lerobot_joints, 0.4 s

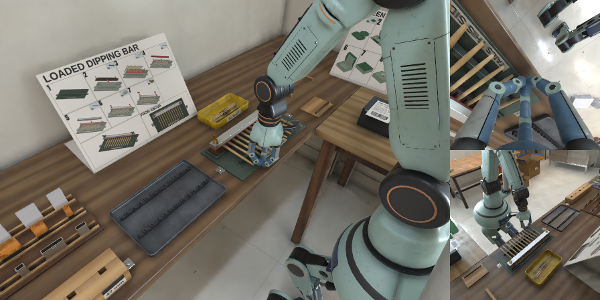R joints 12 9 131 5 29 -123, 319 -75 27, 0 0 -100, -29 96 0, 0, tips 0 -6 147, 6 5 147, -7 4 147. Torso joints 162. Base. Camera 85 504 634, 39 -62 -68, -84 -55 2
{"j1.pos": 12.4, "j2.pos": 8.7, "j3.pos": 131.1, "j4.pos": 5.0, "j5.pos": 29.1, "j6.pos": -123.3, "grip.pos": 0, "thumb_x.pos": 0.0, "thumb_y.pos": -5.8, "thumb_z.pos": 147.2, "index_x.pos": 6.0, "index_y.pos": 4.6, "index_z.pos": 147.3, "middle_x.pos": -6.6, "middle_y.pos": 4.0, "middle_z.pos": 147.0, "t1.pos": 162.1, "forward.pos": 0.0, "left.pos": 0.0, "turn_left.pos": 0.0}

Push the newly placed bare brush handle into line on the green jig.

{"j1.pos": 12.4, "j2.pos": 9.0, "j3.pos": 130.7, "j4.pos": 5.0, "j5.pos": 29.1, "j6.pos": -123.3, "grip.pos": 2, "thumb_x.pos": 0.0, "thumb_y.pos": 6.6, "thumb_z.pos": 140.1, "index_x.pos": -9.2, "index_y.pos": -5.5, "index_z.pos": 137.2, "middle_x.pos": 8.6, "middle_y.pos": -5.0, "middle_z.pos": 137.7, "t1.pos": 162.1, "forward.pos": 0.1, "left.pos": 0.0, "turn_left.pos": 0.0}
